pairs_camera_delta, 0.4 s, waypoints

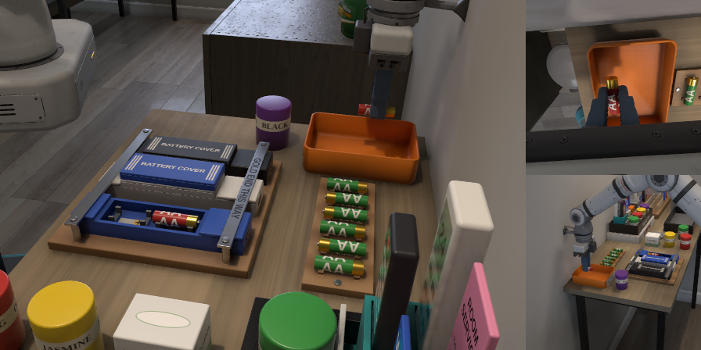R 160 -95 728, -3 84 53, -18 52 -84, 13. Camera 376, 2 -85 -53

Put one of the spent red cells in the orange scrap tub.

position x=+4 y=+4 z=+6 rotation rx=+0.2 ry=-0.1 rz=-0.5 grip=-13
